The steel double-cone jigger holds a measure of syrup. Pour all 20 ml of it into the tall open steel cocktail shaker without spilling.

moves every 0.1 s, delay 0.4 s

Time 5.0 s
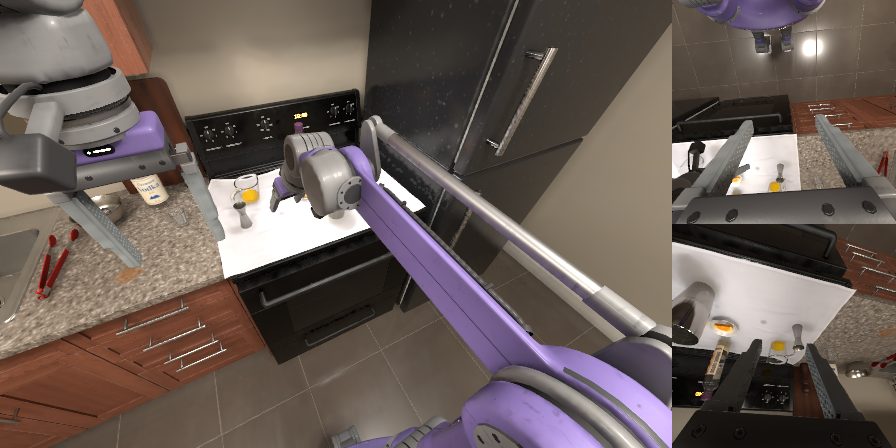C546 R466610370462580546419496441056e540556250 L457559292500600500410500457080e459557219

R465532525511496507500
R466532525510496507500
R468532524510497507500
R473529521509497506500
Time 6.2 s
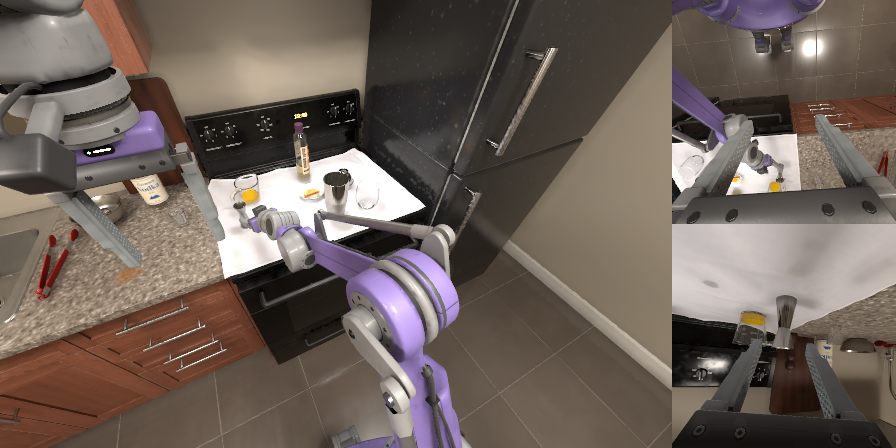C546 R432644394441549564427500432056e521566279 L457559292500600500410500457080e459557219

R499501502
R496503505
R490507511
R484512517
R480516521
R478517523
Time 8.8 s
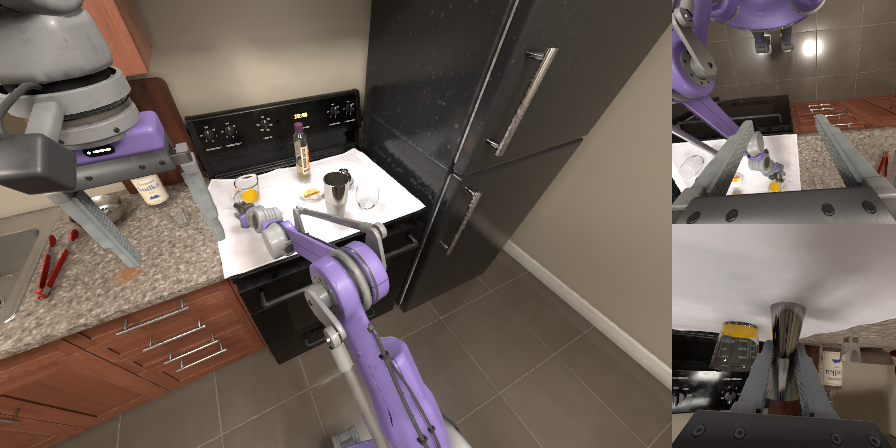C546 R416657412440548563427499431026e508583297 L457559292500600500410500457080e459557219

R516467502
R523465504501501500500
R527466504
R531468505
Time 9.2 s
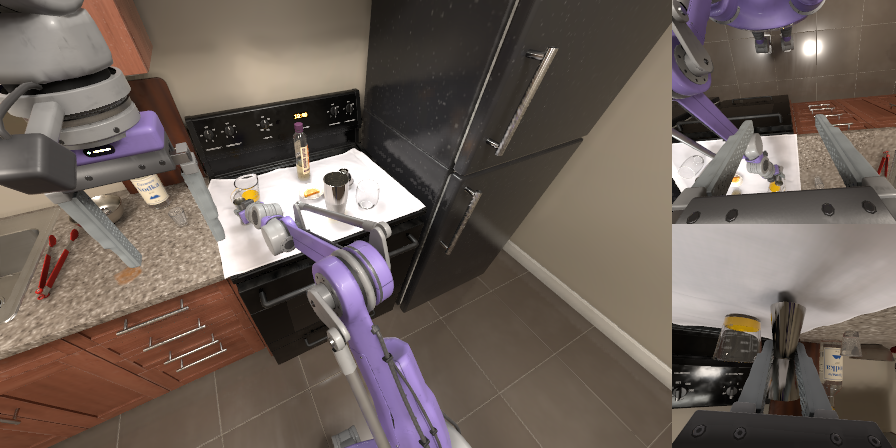C546 R417650412440548563427499431026e510580294 L457559292500600500410500457080e459557219

R533470505
R535473505
R537475506
R538477506
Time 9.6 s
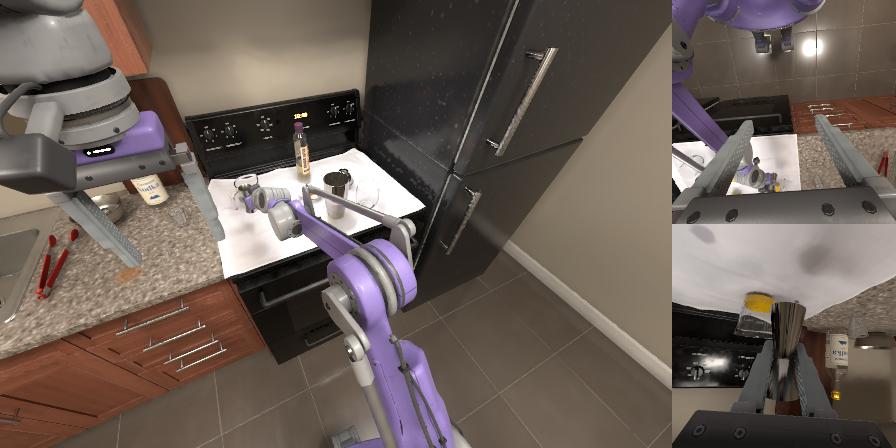C546 R428636414440548564427500432026e517573289 L457559292500600500410500457080e459557219

R539478506
R540480506
R540483506
R541485506
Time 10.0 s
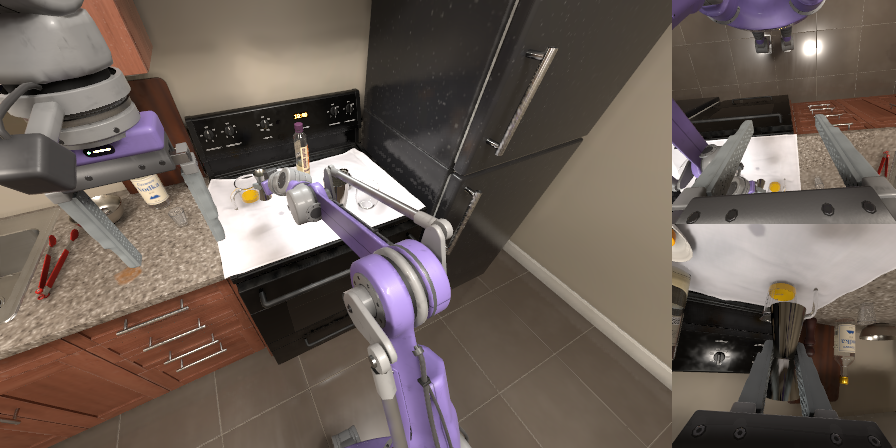C546 R441625416440548564427500432026e523569285 L457559292500600500410500457080e459557219

R542486506
R543488507
R543490507
R543492507
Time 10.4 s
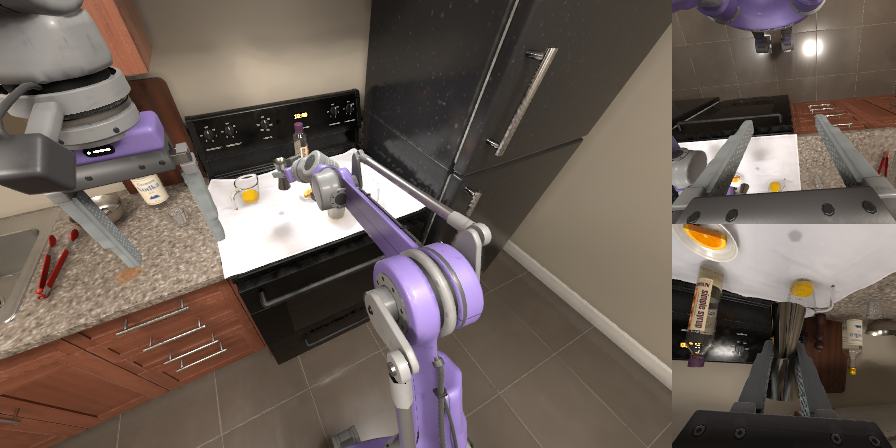C546 R458617418440548564427500432026e529566282 L457559292500600500410500457080e459557219

R542494506500500499500
R537496505
R530498505
R522499504
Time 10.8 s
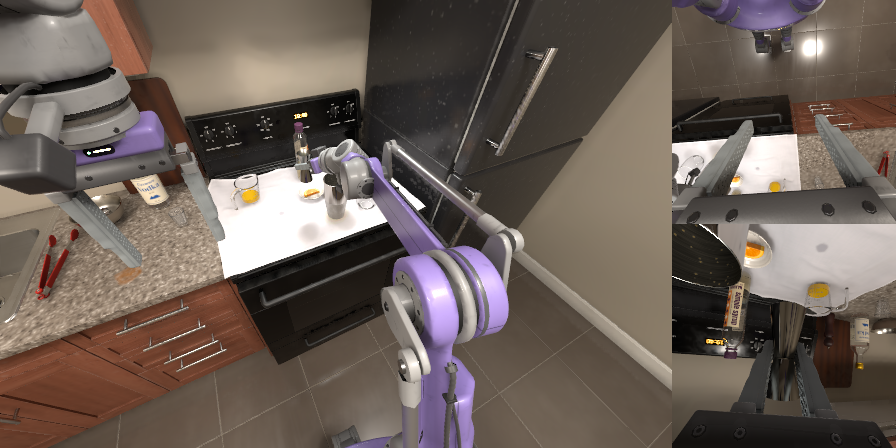C546 R479611422440548564427500432026e535564280 L457559292500600500410500457080e459557219

R514499502
R507499501
R503500501
hold
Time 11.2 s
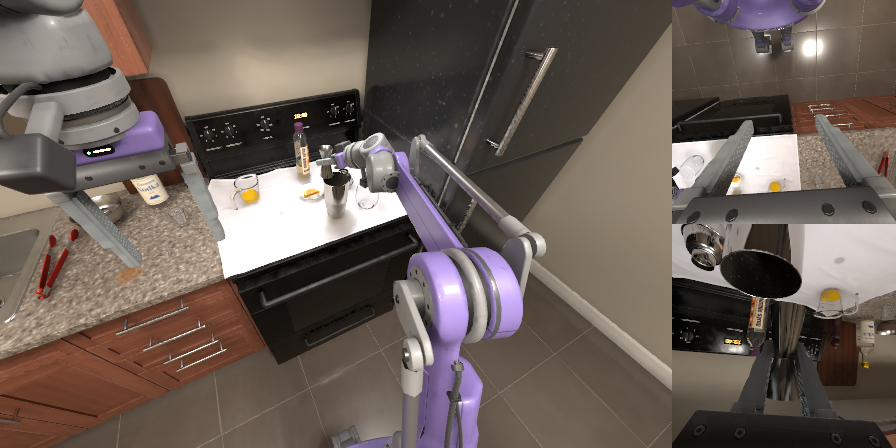C546 R492610424441548564427501432026e537564281 L457559292500600500410500457080e459557219

hold
hold
hold
hold
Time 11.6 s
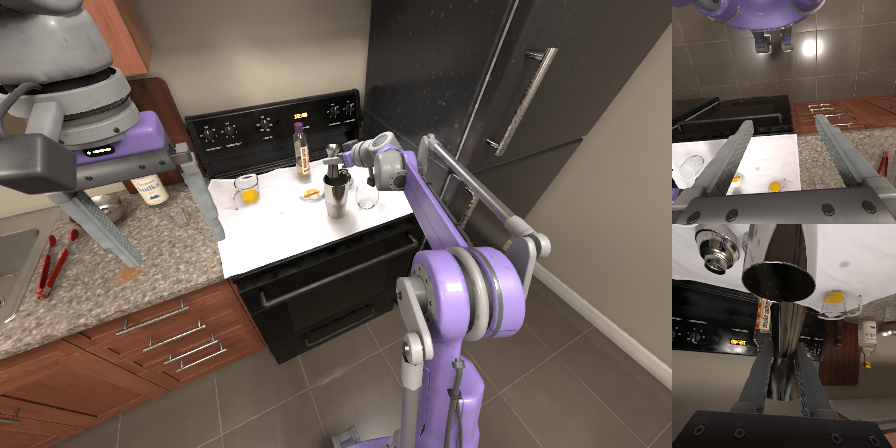C546 R496609424441548564427501432026e538564281 L457559292500600500410500457080e459557219

hold
hold
R500499499498502502500
R499499498495504505500
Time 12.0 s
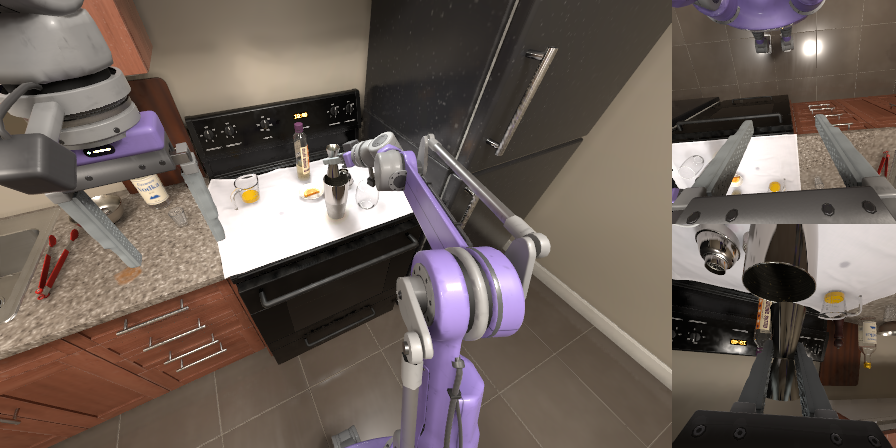C546 R496610424441549564427501432026e538564281 L457559292500600500410500457080e459557219

R497499498493506508500
R497498497491507511500
R496498497489508512500
R496499497489509512500
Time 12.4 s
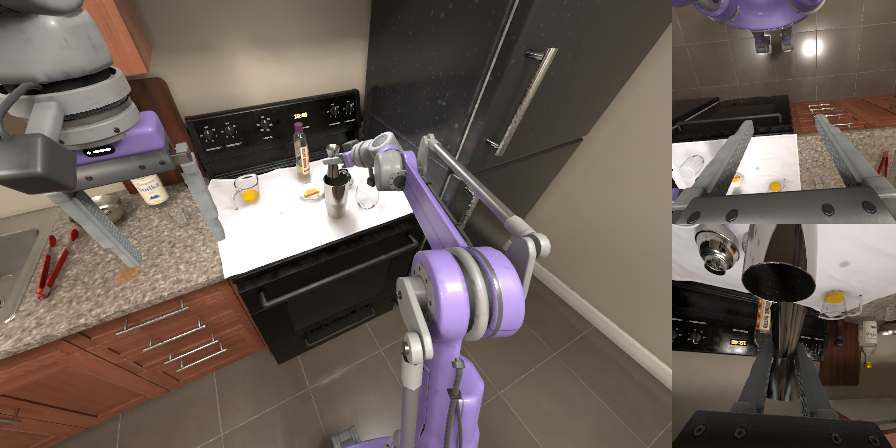C546 R496609424441549564426498433026e538564281 L457559292500600500410500457080e459557219

R496501497489509512500
R496501497489509512500
R495502498489509512500
R495502498489509512500
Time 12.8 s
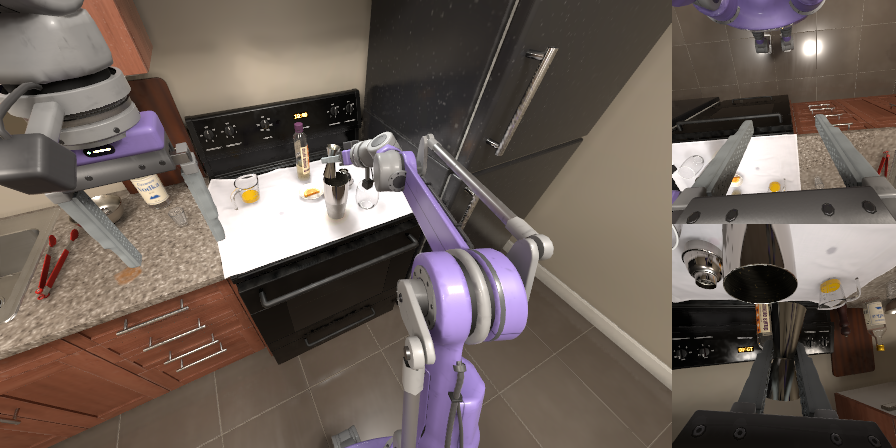C546 R495609423440548564421479442026e538564280 L457559292500600500410500457080e459557219

R495502499489509512500
R496503499489509512500
R496504499489509513500
R496504499489509513500
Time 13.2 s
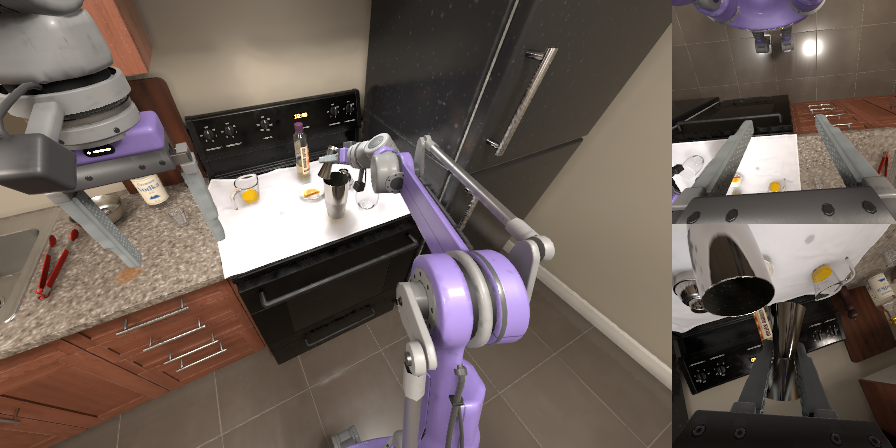C546 R493610422440548564420454461026e537563279 L457559292500600500410500457080e459557219

R496503500489509512500
R497504500489509512500
R497504500489509512500
R497504501489509512500
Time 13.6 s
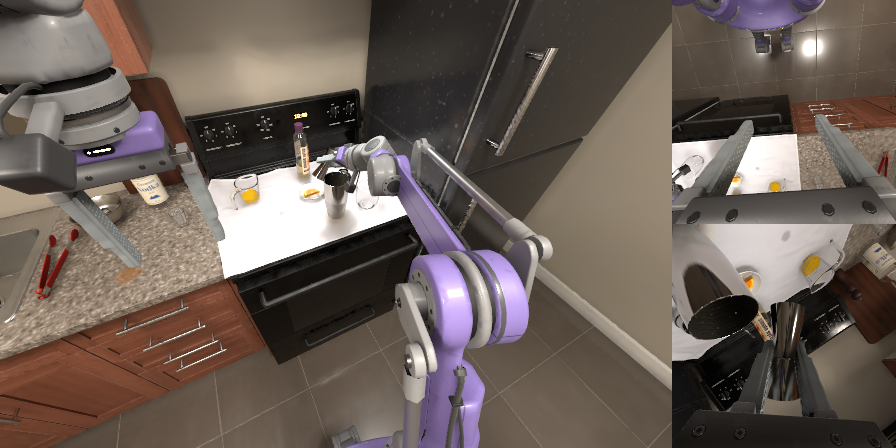C546 R491611422440548564427435480026e537563279 L457559292500600500410500457080e459557219

R497504502489508513500
R498504502490508513500
R499504502490509512500
R499504502489509512500
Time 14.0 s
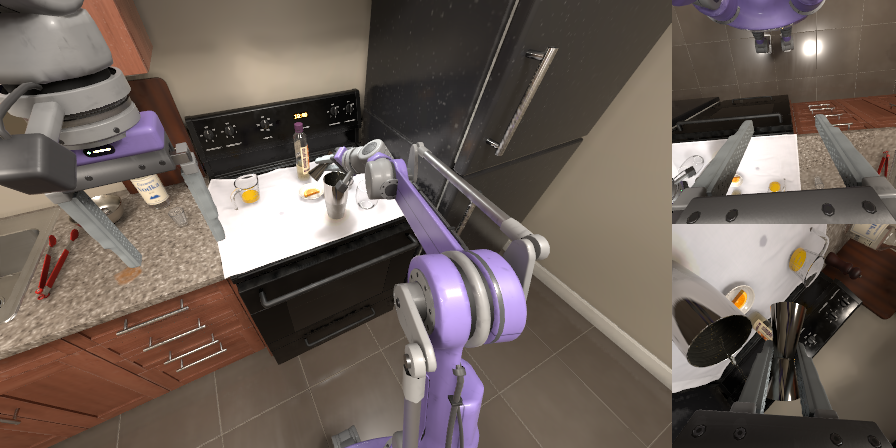C546 R490612422440548564437422499026e536564279 L457559292500600500410500457080e459557219

R499504502489509513500
R499503502489509513500
R500502502489508513500
R501502503489508512500
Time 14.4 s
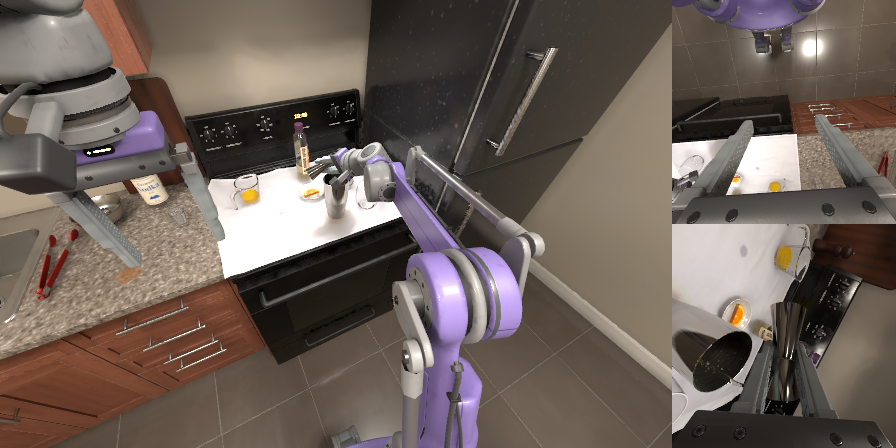C546 R489614422440547565456413522026e536564281 L457559292500600500410500457080e459557219

R502502503489508512500
R502501504490509513500
R502500504490509513500
R502500503489508513500
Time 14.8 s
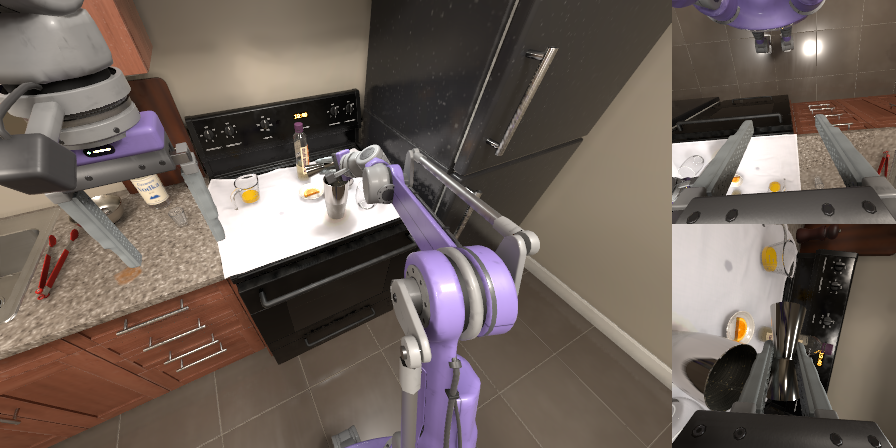C546 R489616423439546565477412541026e536565282 L457559292500600500410500457080e459557219

R503499503489508513500
R503499503490508512500
R503498503491508512500
R503497503491507511500
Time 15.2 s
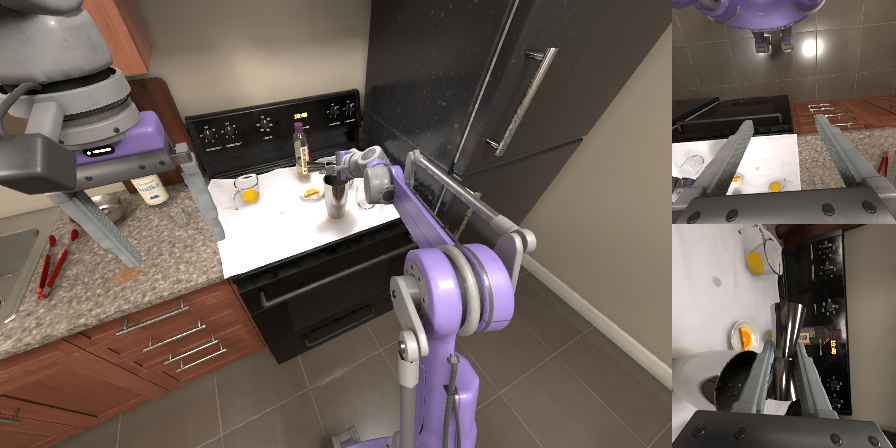C546 R489616425439545565497416554026e536565283 L457559292500600500410500457080e459557219

R503497502492506510500
R502497502493505509500
R502497501494505507500
R501497501495503505500
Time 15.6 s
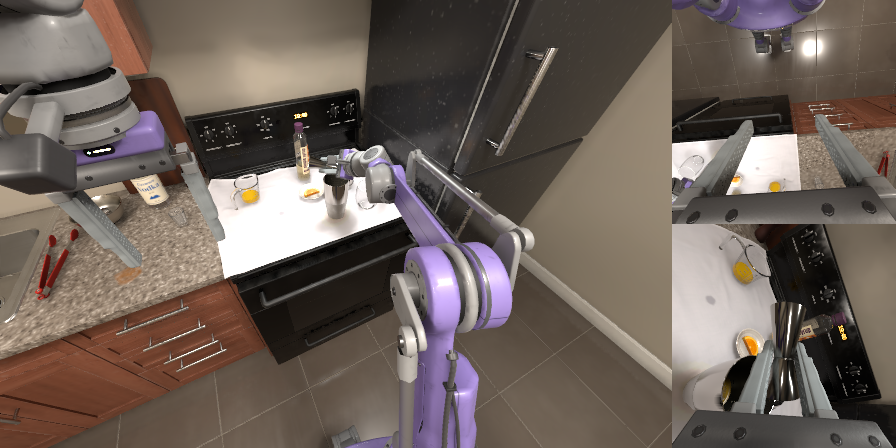C546 R491616426439543566521429567026e537566284 L457559292500600500410500457080e459557219

R500498500498502503500
hold
R500500500
hold
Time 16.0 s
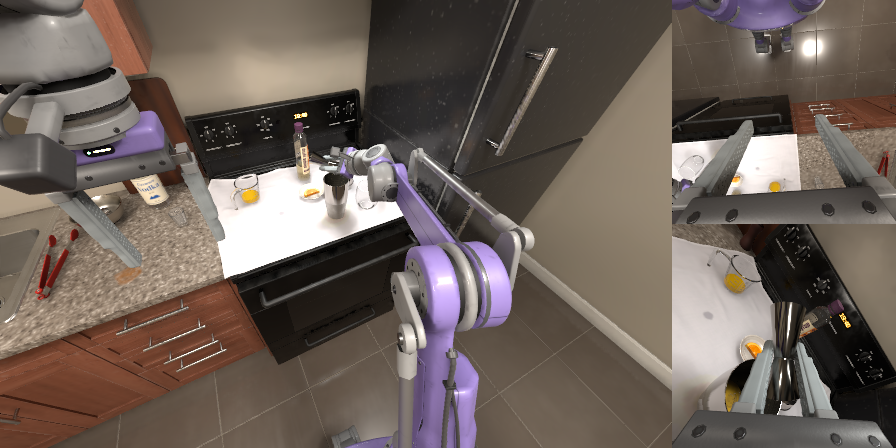C546 R492614427438543566534439571026e537566284 L457559292500600500410500457080e459557219

hold
R499501500502498497500
R499503500505495494500
R497504498510492488500
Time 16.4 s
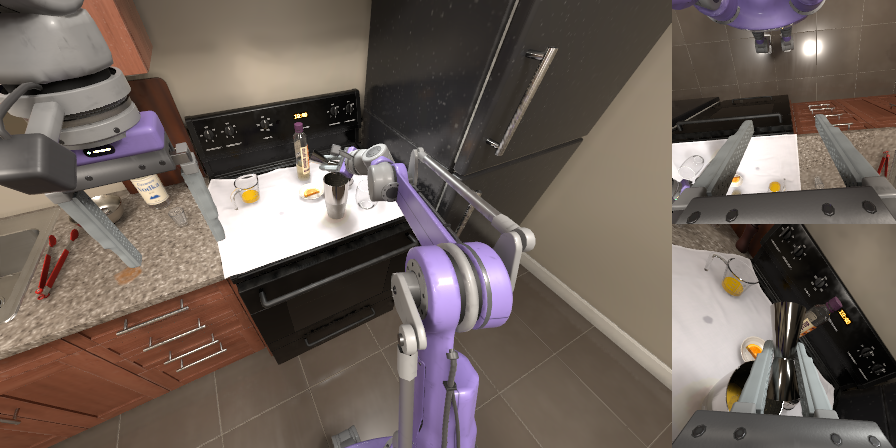C546 R492614427438542566536440572026e537566284 L457559292500600500410500457080e459557219

R496505496515489482500
R495504494518486477500
R495502493520484475500
R493499493521483474500
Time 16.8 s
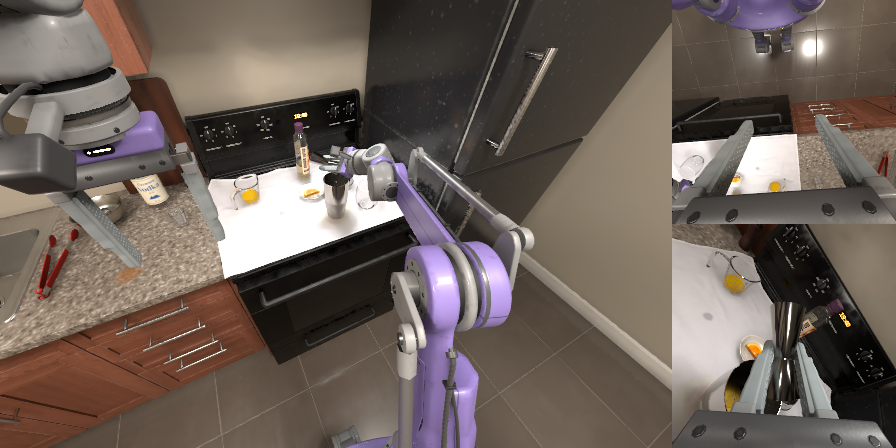C546 R491615427438543566531436571026e537566285 L457559292500600500410500457080e459557219

R491496493522483474500
R487494492522482474500
R484494492522482475500
R480494493522482475500
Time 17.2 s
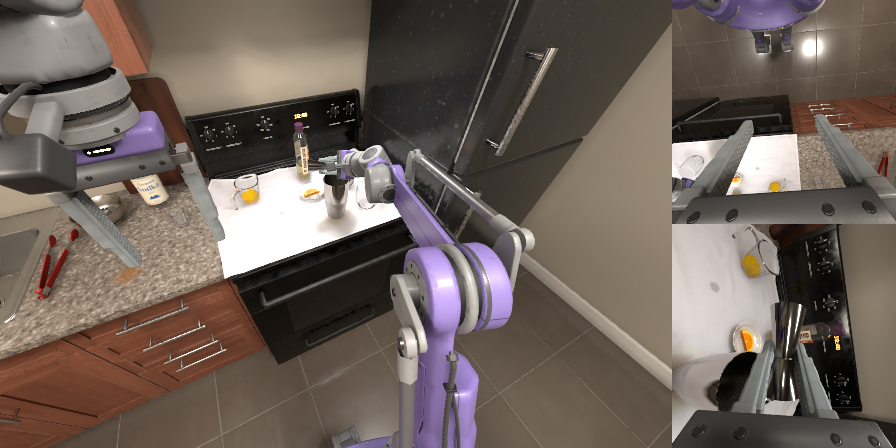C546 R489616425439545565489414550026e536565283 L457559292500600500410500457080e459557219

R476494493522483475500
R471496494522482475500
R467498494522482475500
R463502495522482476500
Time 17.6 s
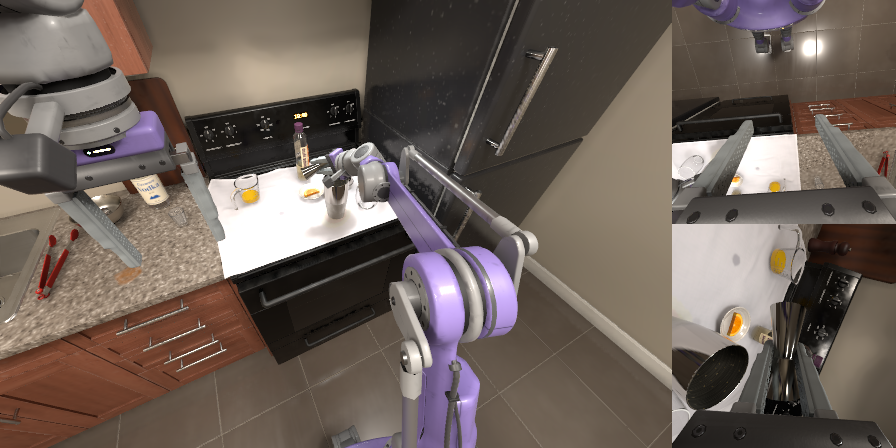C546 R483614421440547564448416513026e535564280 L457559292500600500410500457080e459557219

R461506495522482476500
R458513496522482476500
R455518496521482477500
R452524496517485481500
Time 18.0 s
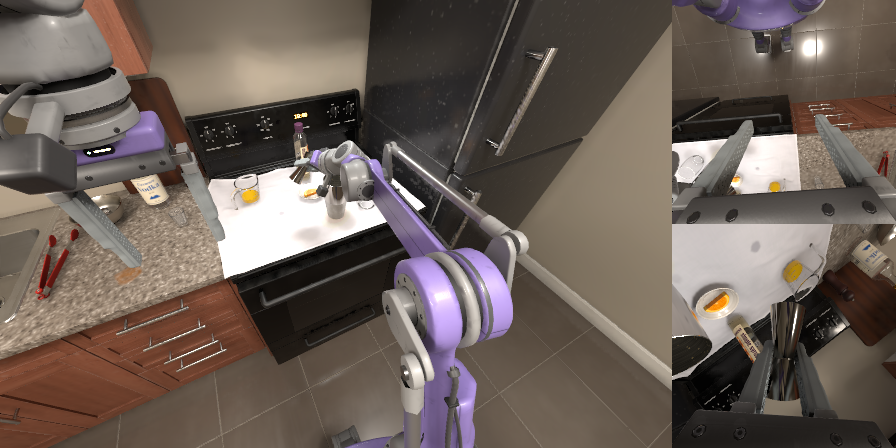C546 R470613419440548564423443471026e532564279 L457559292500600500410500457080e459557219

R451528495513490487500
R451532494507494493500
R453534493503497496500
R456537493
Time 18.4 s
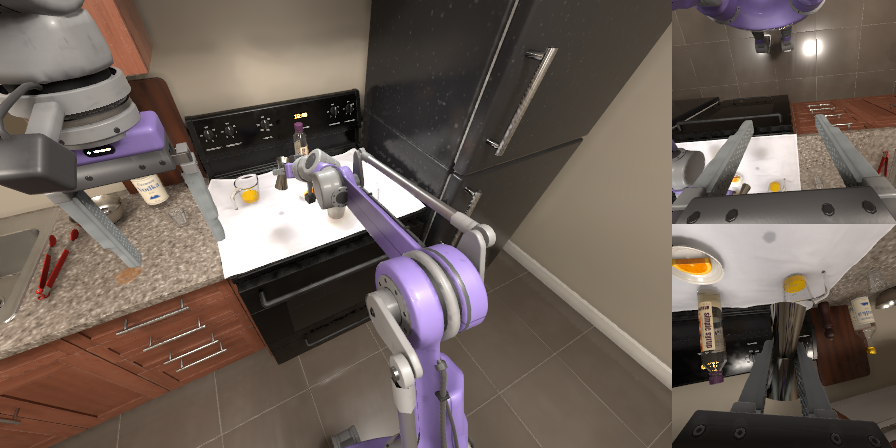C546 R452619417440549564423485438026e526567283 L457559292500600500410500457080e459557219

R459540494
R466542495
R474541496
R484534497
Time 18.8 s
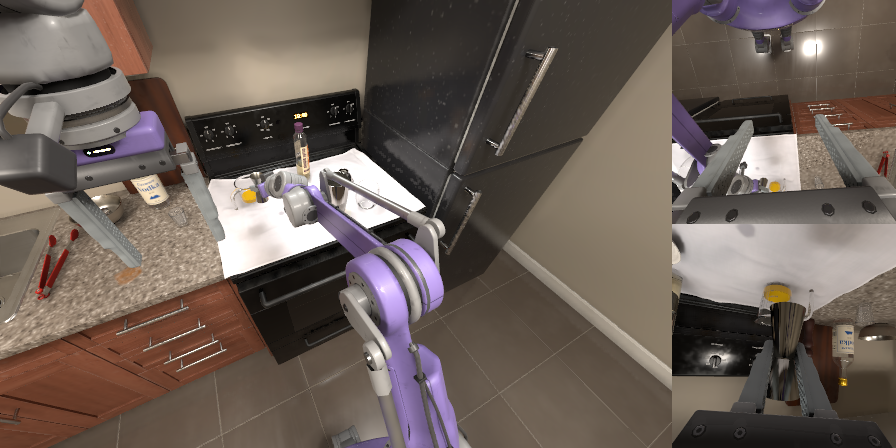C546 R433631415440548564427499432026e519572288 L457559292500600500410500457080e459557219

R491526498
R497517499
R500509500
R500504500
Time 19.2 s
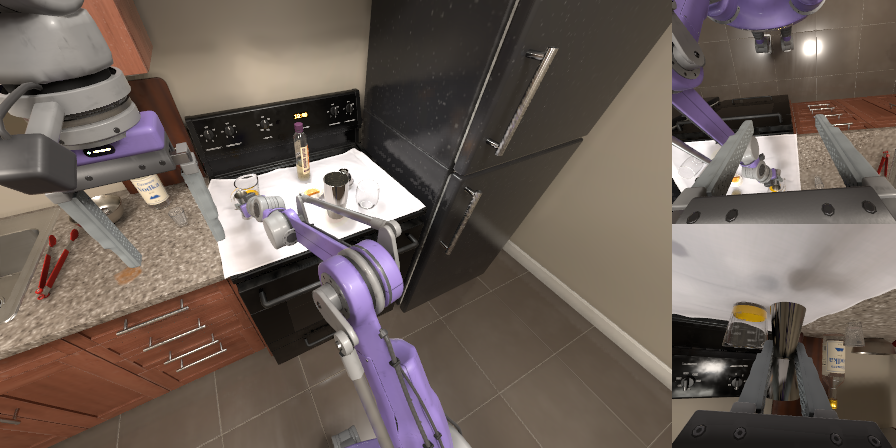C546 R417650412440548564427500432026e509581295 L457559292500600500410500457080e459557219

R500501500
hold
hold
R500500500500500500530
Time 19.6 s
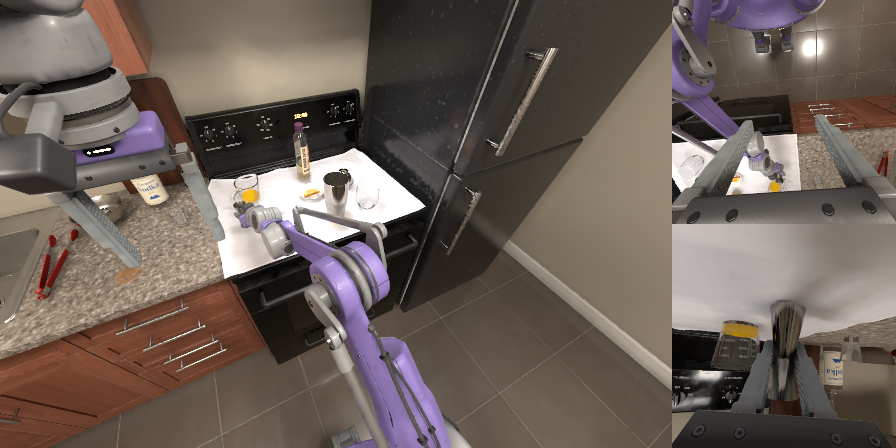C546 R416657412440549564427499432026e508583296 L457559292500600500410500457080e459557219

hold
hold
hold
hold
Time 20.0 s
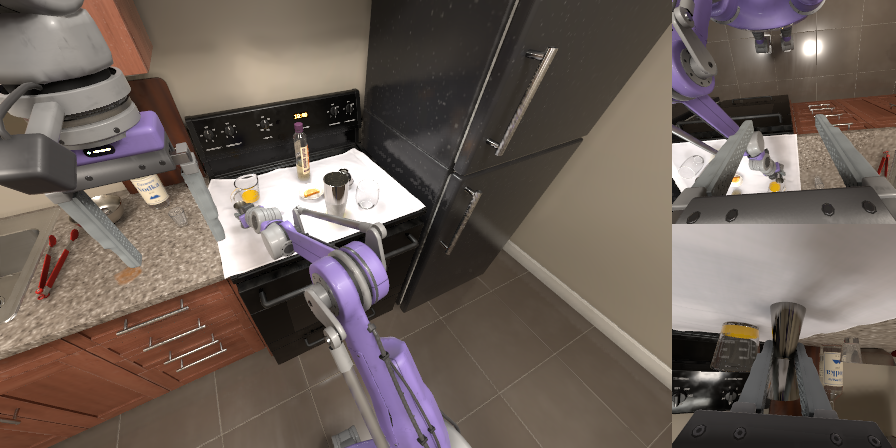C546 R416657412440549564427499432026e507583296 L457559292500600500410500457080e459557219

hold
R501499500
R503498497
R506495494
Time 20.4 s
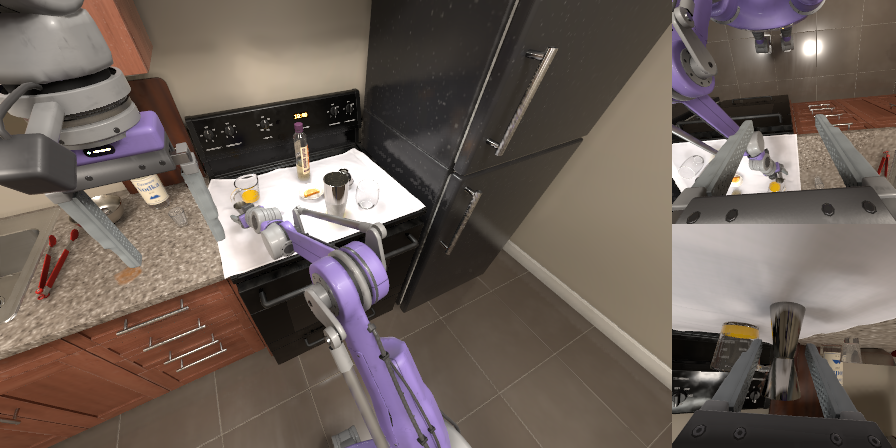C546 R416657412440549564427499432056e507583297 L457559292500600500410500457080e459557219

R510491489
R515486484
R519480480
R521475477
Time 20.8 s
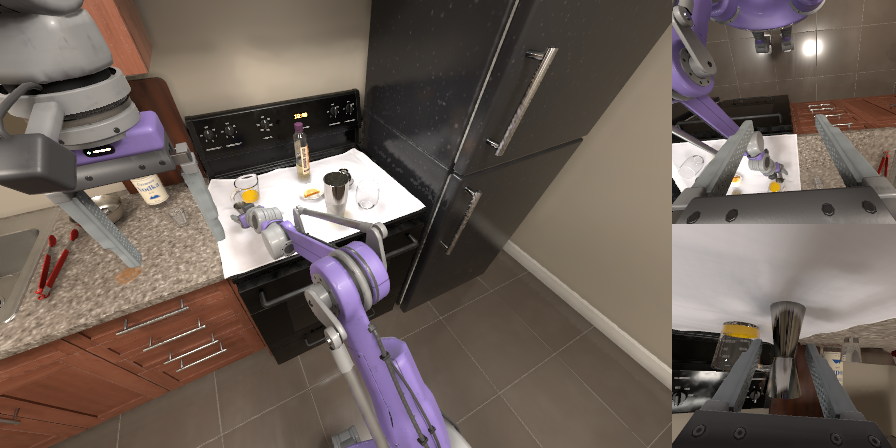C546 R416657411440549564427499432056e508583296 L457559292500600500410500457080e459557219

R521472477
R519471479
R516474483
R512478487
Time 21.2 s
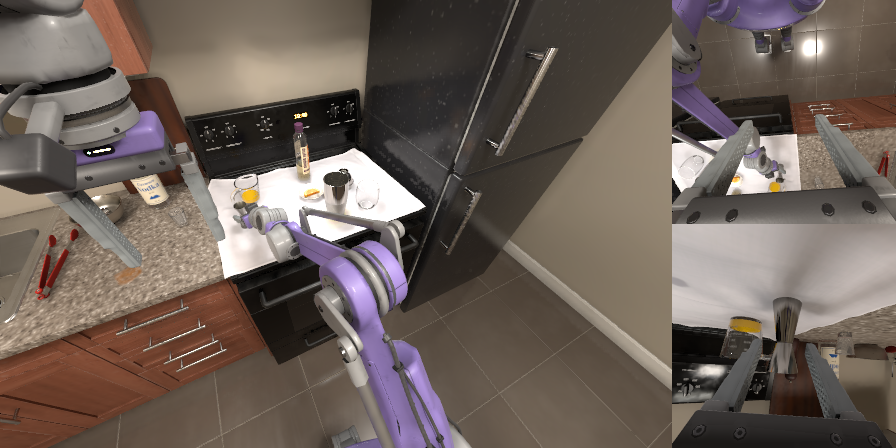C546 R422651405440549564427499432056e513575290 L457559292500600500410500457080e459557219

R508485491
R504491495
R502496498
hold
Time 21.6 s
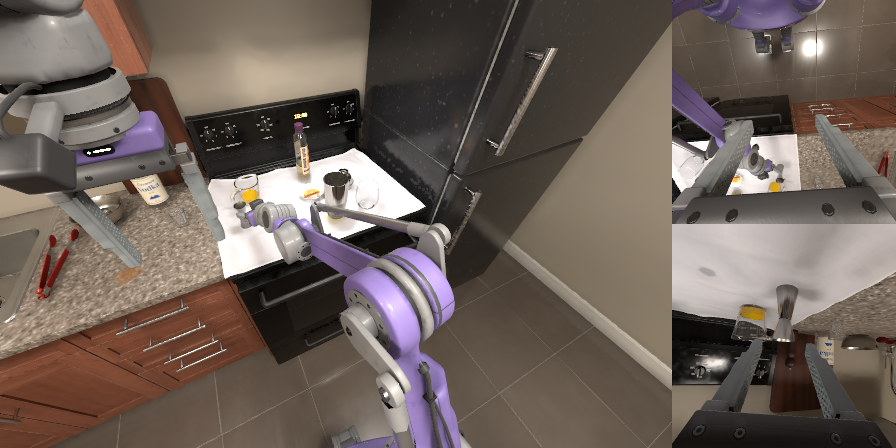C546 R431638395440549564427499432056e522565277 L457559292500600500410500457080e459557219

hold
hold
hold
hold
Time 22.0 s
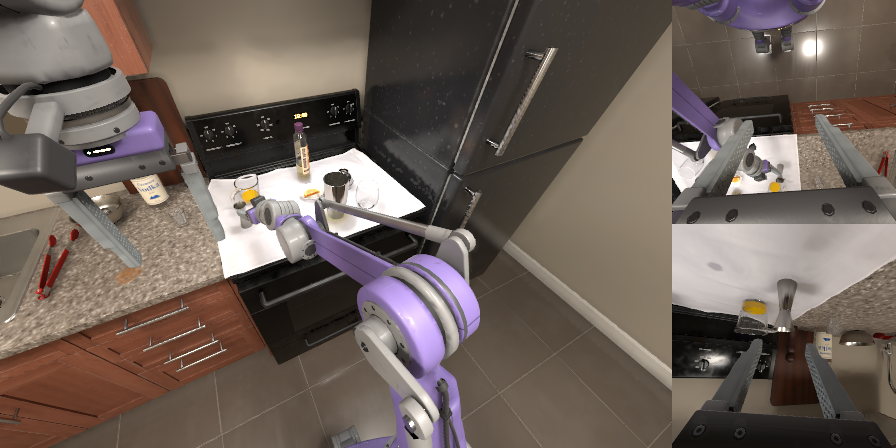C546 R433634393440549564427499432056e524564275 L457559292500600500410500457080e459557219

hold
hold
hold
hold
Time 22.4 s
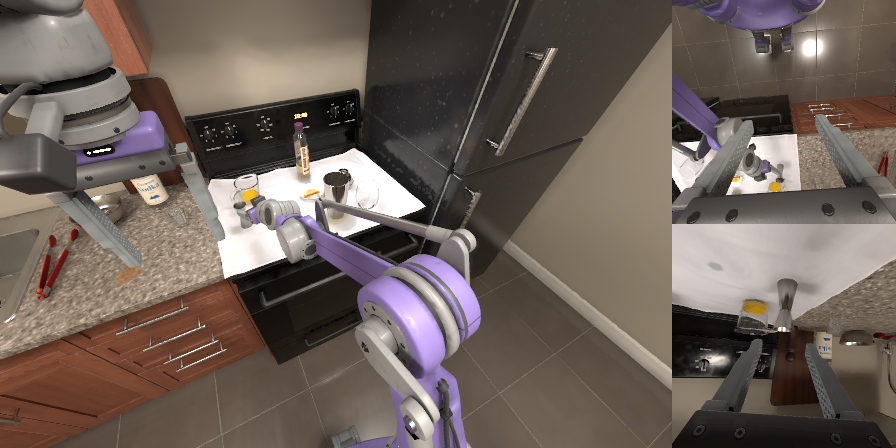C546 R433634393440549564427499432056e524564275 L457559292500600500410500457080e459557219

hold
hold
hold
hold
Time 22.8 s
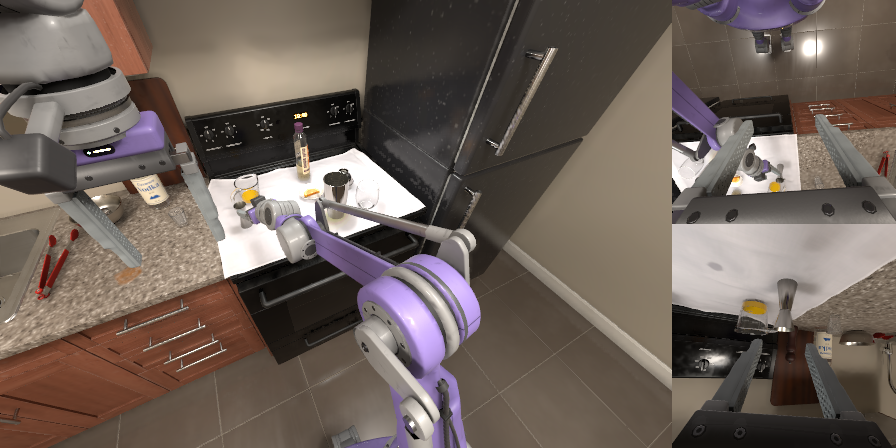C546 R433634393440549564427499432056e524564275 L457559292500600500410500457080e459557219

hold
hold
hold
hold
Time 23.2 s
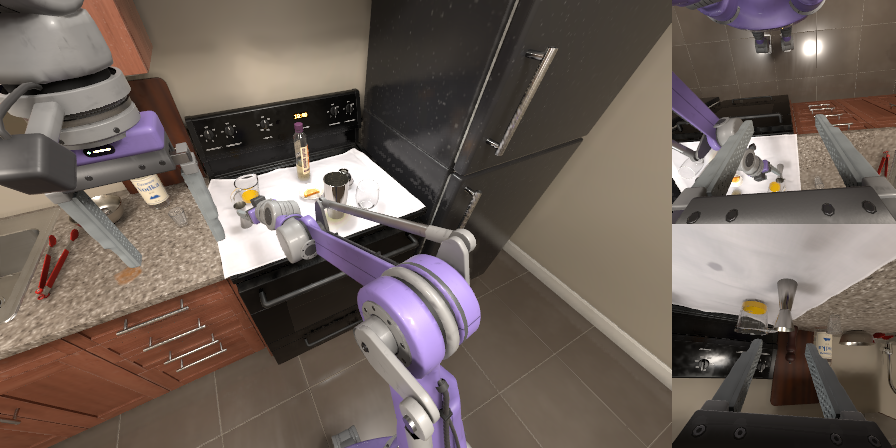C546 R433634393440549564427499432056e524564275 L457559292500600500410500457080e459557219

hold
hold
hold
hold
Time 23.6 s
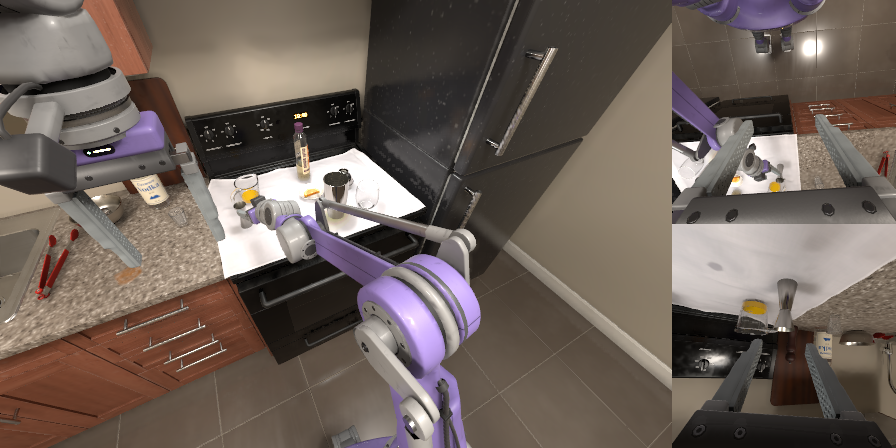C546 R433634393440549564427499432056e524564275 L457559292500600500410500457080e459557219

done
